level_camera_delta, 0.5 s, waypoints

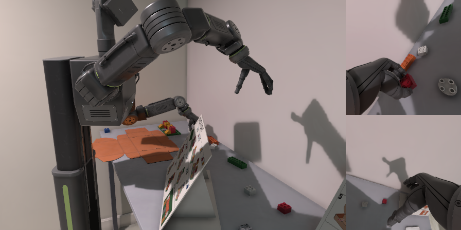R 261 161 858, 0 100 0, 100 0 -3, 81, tips 13 -10 103, 18 89 104, 3 90 105, -11 90 102, -24 88 86. L 129 508 1442, 0 100 -1, -100 0 0, 27, tips 12 -18 104, 20 -57 105, 5 -58 105, -8 -35 47, -18 -35 43. Base. Camera 570, 0 27 96, 100 0 0

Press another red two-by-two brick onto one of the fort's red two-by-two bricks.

R500500500 L385475625501465501486t501485497i499509498m500507498r500500500l500501501 B500500500
